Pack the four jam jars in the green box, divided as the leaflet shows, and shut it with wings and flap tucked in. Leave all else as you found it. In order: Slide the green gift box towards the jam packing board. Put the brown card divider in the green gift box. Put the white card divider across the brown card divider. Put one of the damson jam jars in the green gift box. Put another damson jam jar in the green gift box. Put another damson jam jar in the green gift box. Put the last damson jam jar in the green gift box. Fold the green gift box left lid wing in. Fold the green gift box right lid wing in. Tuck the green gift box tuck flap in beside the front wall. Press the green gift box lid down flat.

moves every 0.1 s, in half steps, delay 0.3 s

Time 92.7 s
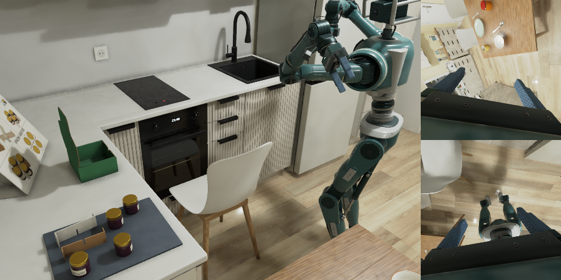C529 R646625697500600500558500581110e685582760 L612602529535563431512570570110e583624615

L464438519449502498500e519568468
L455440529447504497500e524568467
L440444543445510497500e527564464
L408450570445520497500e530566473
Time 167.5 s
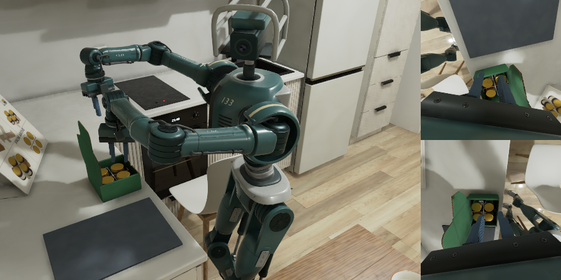C529 R395645560509599492569500573030e442603618 L422658503493600503401494485030e472608441

R441520467496516499500 L445496482510472501500
R468510483498510499500 L470498489506484502500
L490498497502494501500
R498500499
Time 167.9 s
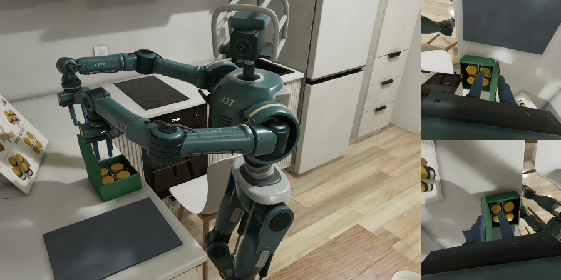C529 R376651551510599487581499559030e434606598 L410653499492599513413499450030e471609443

hold
hold
R501500498
hold
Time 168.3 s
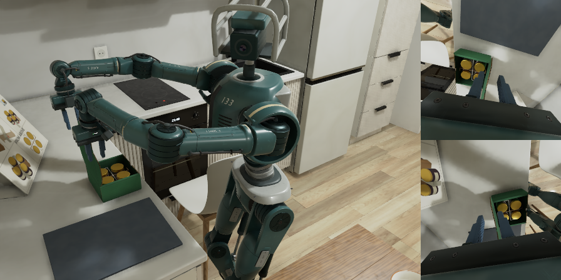C529 R372653549510598485583500555030e433607592 L406653498491598515417500444030e470609444

hold
hold
R504516501 L499518502
R510532501499502502500 L500534506
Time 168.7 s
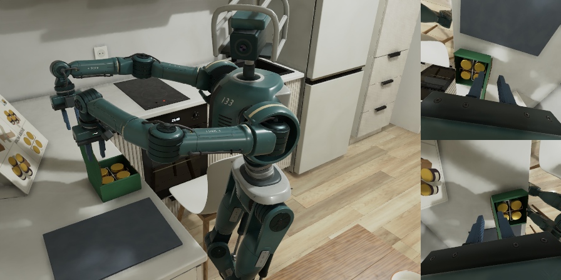C529 R372653548510598486583500556030e433607592 L406653498490598515417500444030e470609444

R511544499 L500546508498502499500
R507546496 L498546508
R506546493 L496546505500500500500
R504542495 L496542505
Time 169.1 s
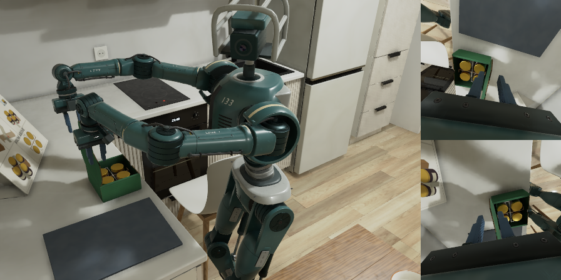C529 R373657548509598485584500555030e433608594 L406657498490598515417500444030e470611444

R501524496 L499526504
R500508500 L499508502
R500500500
hold
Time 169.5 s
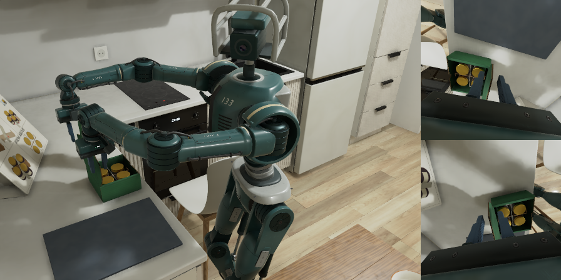C529 R374666547509598485584500555030e433613597 L405666500491599514417500445030e469615445

R500500500500500500470 L500500500500500500470
hold
hold
hold
hold
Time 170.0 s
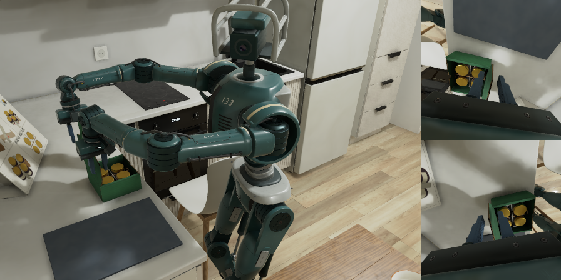C529 R374666547509598485584501555026e433613597 L405667500491599514417500445028e469616445

hold
R502500501500504500500e499494502 L499500502500498500500
R505500504500518500500e504492516 L505500505500482500500
R511500505500534500500 L510500509501464498500
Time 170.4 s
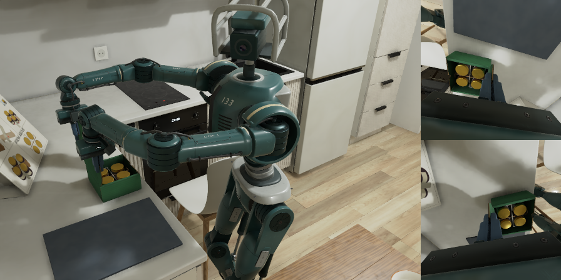C529 R375666547509598485584500555002e433613597 L405667500490599514417500445003e469616445

R515500506500544500500 L511500511501454498500
R515500504500548500500 L511500513501452498500
R516500502500550500500 L510500515501452498500
R516500502500550500500 L510500515501450498500
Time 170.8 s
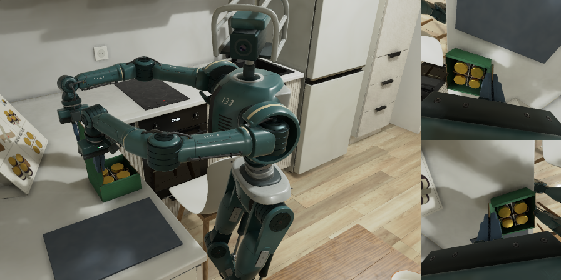C529 R376666548508598484590500544002e433612600 L406667500488598513424499435002e469615444

R516500500499548502500 L508500517501450498500
R517500499499548502500 L506500516501450498500
R516500496500550500500e511484520 L505500518501450498500
R516500496500550500500 L503500518501450496500
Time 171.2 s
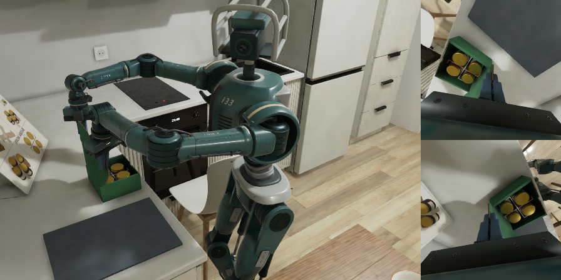C529 R379666549502599483600500510002e436611607 L408667503484598508451499413002e469614445

R516500494500548500500 L501500517501450496500
R514500494499548502500 L501500517501452498500
R515500492498550501500 L500500516501450498500
R513500491498550501500 L497500518501450498500
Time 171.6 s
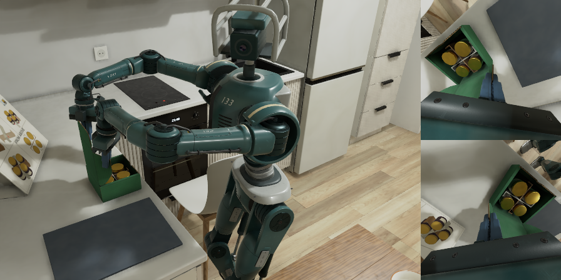C529 R383666549496599484597500475002e438608611 L409667507482598502485499401002e468612448

R513502491497548503500 L497502518500452500500
R515502492495548505500 L501502519499452502500
R519506493491546510500 L505506520497454510500e496486530
R521510498487540517500 L511510522494460515500
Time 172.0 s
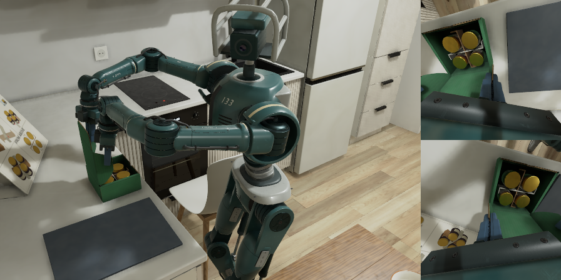C529 R386666547490599486582500442002e439607613 L409667510482598496520499402002e467611454

R525516507480528528500 L519516522487474525500
R529524516476516535500 L527524522480486534500
R528528520475506539500 L531528521477494537500
R526532520474502540500 L532532519477496537500
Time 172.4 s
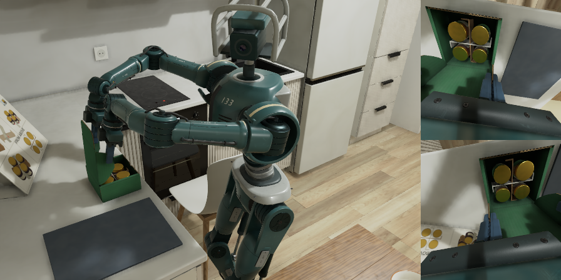C529 R390667546479597485560501420002e441606618 L410668514477596486550499413002e466608461

R522534519477502539500 L529534516477498537500
R520536518477502539500 L527536516477500537500
R517536515480502536500 L523538513478500535500e496536551
R513534514483502531500 L520534512481500530500e495554540
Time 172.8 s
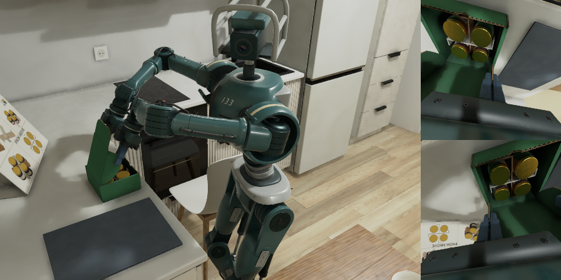C529 R396672549452582469554500416002e451613634 L415673518453582468555500417002e466605468

R508522508491502518500 L514524508490500520500e496548522
R501510504498502506500 Le498520506
L505506504502500499500
R496502501
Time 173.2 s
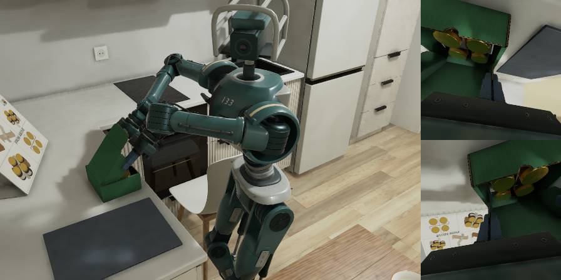C529 R400679551433559455555499416002e461623643 L419679521433559455555500417002e465611480

hold
L505506504502500499514
hold
L504504501
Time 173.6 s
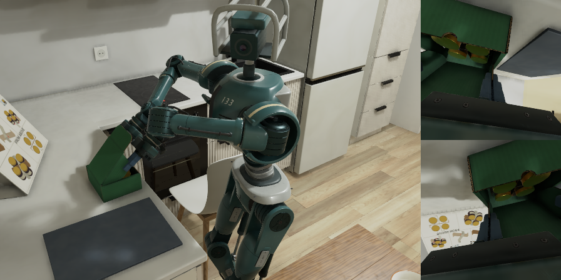C529 R401680552431556454555499416002e462624644 L419680521431556454556500417002e465613481

hold
L500498500
L517486513
L534468526501502496500
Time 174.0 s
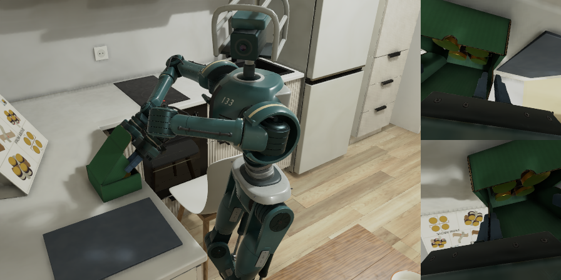C529 R401680552431557454555499416002e462624644 L420681522431557455556501417016e465614481

L541446541503510488500
L538428550505518476500
L531418559509524467500
L526414561511528461500
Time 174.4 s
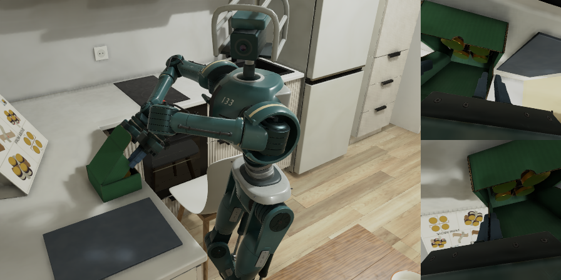C529 R401680552431557454555499416002e462624644 L425676525432559456554500416016e465612482

L511422555512532458500
L494436544513536454500
L472454527514538450500
L454470514516538450500
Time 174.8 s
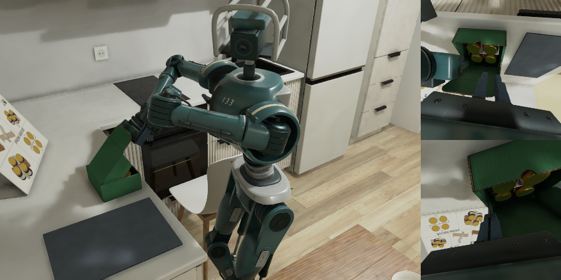C529 R401680552431557454555499416002e462624644 L431659537442576472538495408016e466603480

L450480507515536454500
L455484504513532462500
L472490503507522475500
L489498501503510490500
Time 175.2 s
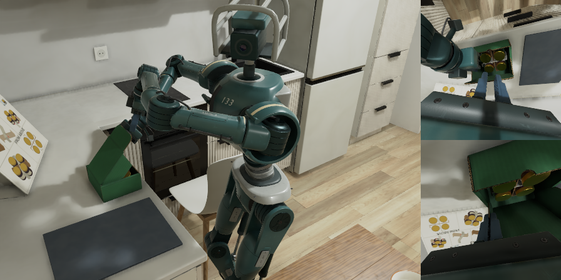C529 R401680552431557454555499416002e462624644 L425650543469595493510496401016e466603475

hold
hold
hold
L498500499
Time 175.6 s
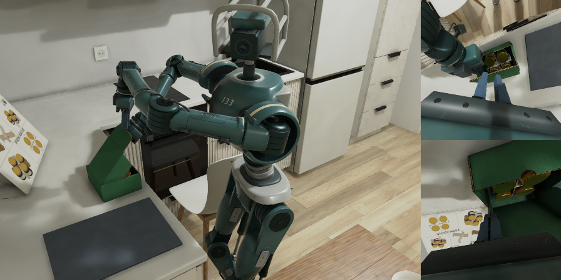C529 R401680552431557454555499416002e462624644 L421648543483599501497500400016e466606478

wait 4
L504514501500498500500
L509526505499498502500
L510528507500498506500
L510522507499498510500
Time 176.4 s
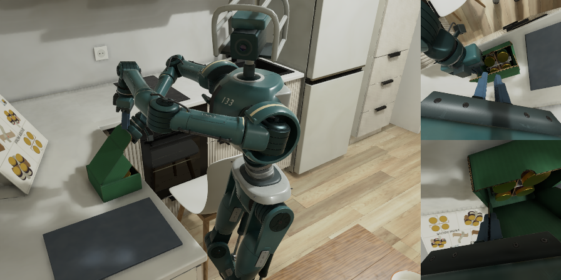C529 R401680552431557454555499416002e462624644 L421648543483599501497500400016e466606477

L510520507500498515500
L509520505500500515500
L505512504
L502506501499500502500
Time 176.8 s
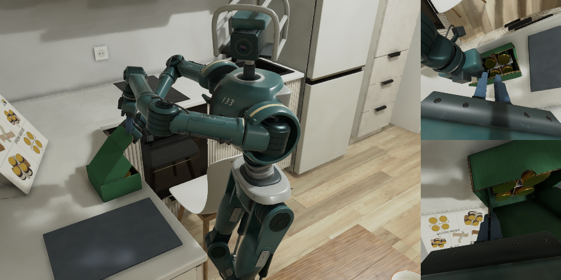C529 R401680552431556454555499416002e462624644 L423653545477597500499500400016e465608476

L500504500500500500500
hold
hold
hold
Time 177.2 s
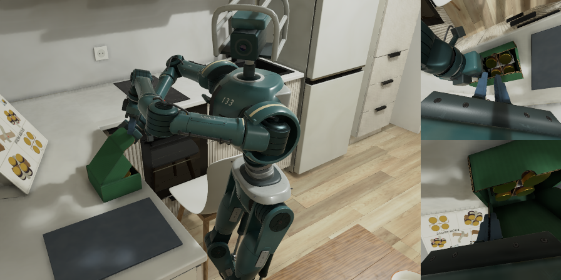C529 R401680552431556454555499416002e462624644 L424655545471596500499500400016e465608474

hold
R496502501502502499540
R498502501502502499540
R498502501502502499540
R499500498501500498540
R498500499501500498540
R500500500500500500540
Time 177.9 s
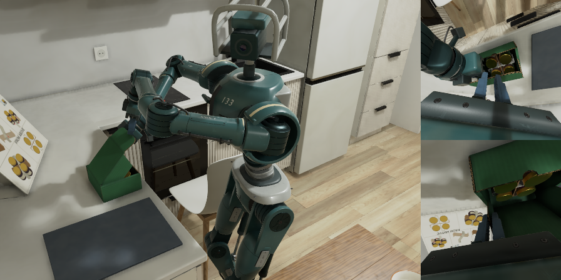C529 R400680552431556455554499416013e462624644 L424655545472596500499500400016e465608474

R500502500500500500540
hold
hold
R500500500
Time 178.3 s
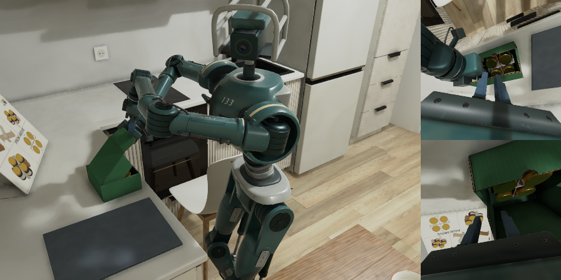C529 R400680552431557455554499416049e462624644 L424655545472596500499500400016e465608474

hold
hold
hold
hold
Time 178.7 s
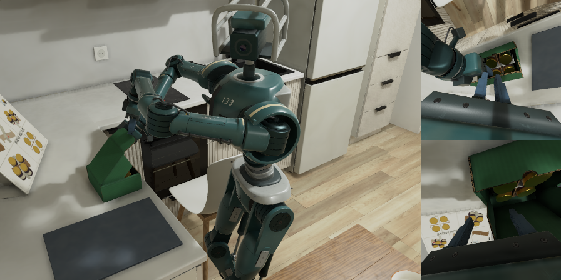C529 R400681552431557455554499416080e462624644 L424655545472596500499500400016e465608474

R509492507
R526478518
R530468533501500498500
R515466550501498496500
R487474561500494492500
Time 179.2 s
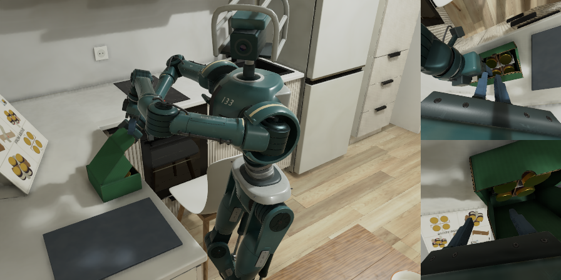C529 R402679553431557455554499416080e462624644 L424655545472596500499500400016e465608474

R457484565501490488500
R437492553500488485500
R432496520499484481500 L498504499499500502500
R434500490500480477500 L500506500501500504500
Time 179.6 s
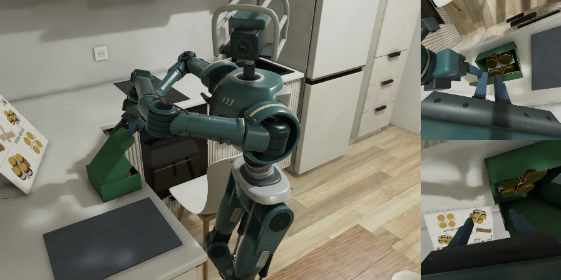C529 R403673564435560454556497418080e474622652 L424655545472596500499500400016e465608474

R431500472502476471500 L501508502500500506500
R425502458503472466500 L501508502500500508500
R426502438502468463500 L501508502500500508500
R439508421501466461500 L501508504502500509500
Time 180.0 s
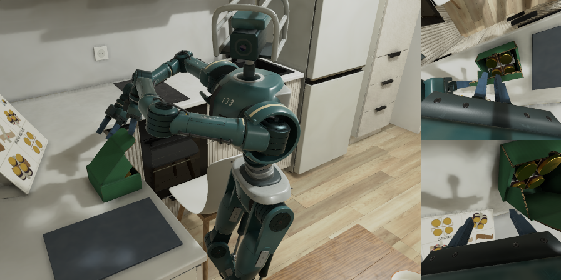C529 R389673567450569447565489425080e470620649 L425656546470595501499500400016e465608474

R463514411499468460500 L501510504502500509500
R497520401500470463500 L501510504499500510500
R521526396502472465500 L501508504499500510500
R534530395500474469500 L499508504501500511500
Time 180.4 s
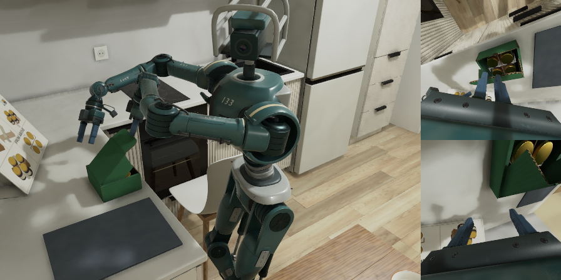C529 R375673553484579440575470441080e448619631 L426657546464593501499500400016e465608473

R540532403501478473500 L501508504502500509500
R546530417502484480500 L501508504500500508500
R549528437501490488500 L501510504501500511500
R552528454500496494500 L502520507501500519500
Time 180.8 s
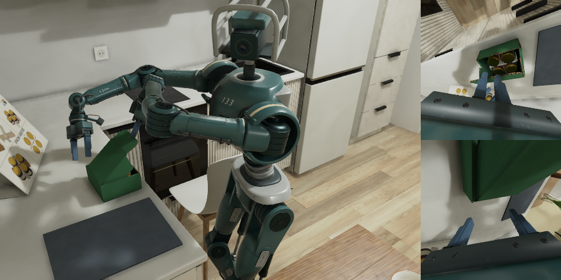C529 R380679531517579440576451457080e435623606 L426658547457590500499500400016e465607473

R548524470 L505530505501500525500
R536516489 L507536504499500525500
R524508503 L504536501499500518500
L500540500499500510500
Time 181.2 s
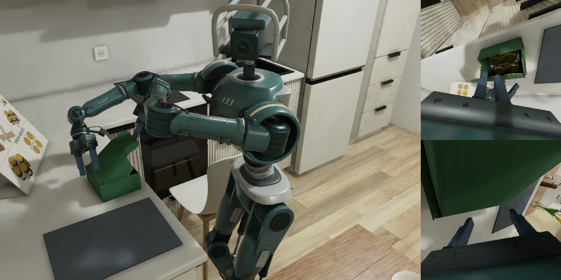C529 R391685519527577442574445462080e433627597 L427661548448585501499500400016e465607473

L493542496
L488544492
L483542487
L485538487
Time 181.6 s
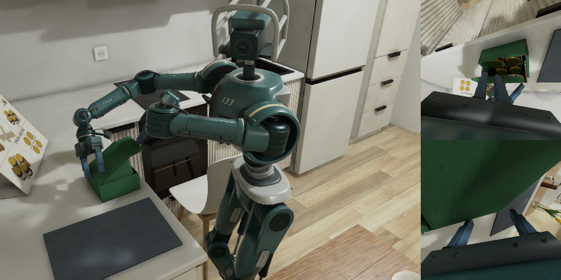C529 R394686518526577442575446462080e433627601 L429668550438579501498500400016e465609475

L485534485
L489528480
L491522479
L496512486
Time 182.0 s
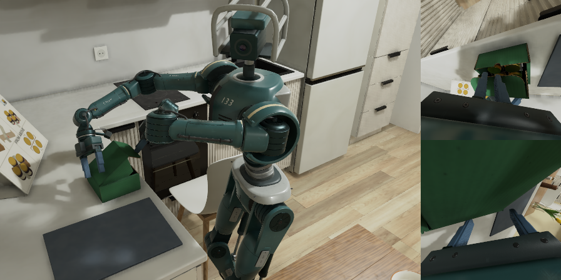C529 R394686518526577442575446462080e434627601 L427677548438579501499500400016e464614475

L498506493
hold
hold
hold
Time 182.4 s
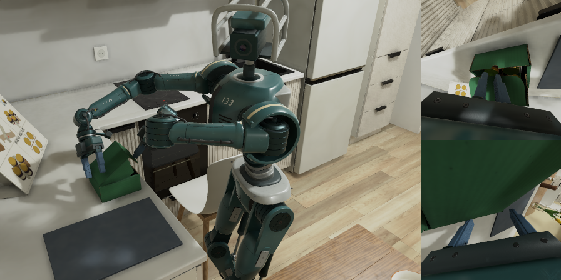C529 R395686519526577442575446462080e434627601 L425680545438578501498500400016e464616472

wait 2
R504502499503496503500 L493506494501500498500
R509504496504492507500 L490510491501502498500
R509504496506490510500 L488510490
R507504498506492510500 L490510491499502498500
R506502500504494507500 L488510490499502496500
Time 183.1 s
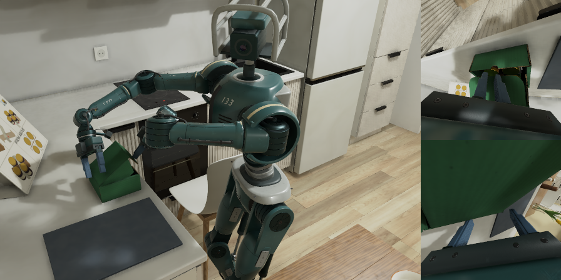C529 R395686519526578443576447462080e434627601 L425681545438579502498501400016e464616472

R506502502504494507500 L490510493500500494500
R504504501507492510500 L495514496500500492500
R506506502509490511500 L502520501500500492500
R504506501511492511500 L504524501
